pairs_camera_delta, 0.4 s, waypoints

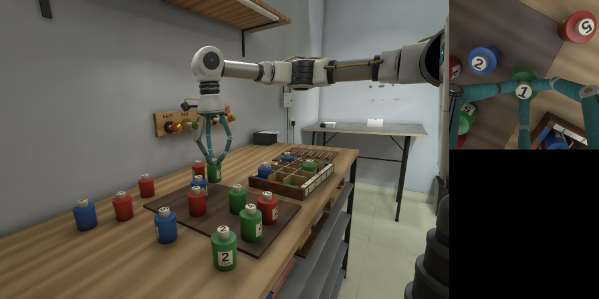R -33 33 700, 5 97 23, 66 -21 72, 16, tips 0 -16 199, 13 7 199, -11 7 199. Base. Camera 303, -5 -97 -23

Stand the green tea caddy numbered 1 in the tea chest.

position x=+41 y=-24 z=-11 rotation rx=+0.0 ry=+0.0 rz=+0.3 grip=-14 thumb thumb_x=+0 thumb_y=+11 thumb_z=-4 index index_x=-16 index_y=-9 index_z=-7 middle middle_x=+16 middle_y=-11 middle_z=-7
